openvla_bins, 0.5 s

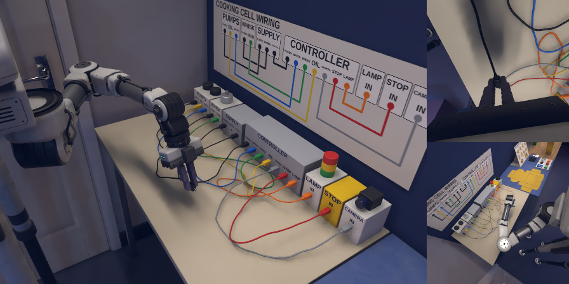R -63 116 947, 23 92 31, 75 -37 55, 13. Base. Camera 715, 0 -83 -56

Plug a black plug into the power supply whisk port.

133 86 190 128 67 87 0 128 128 128
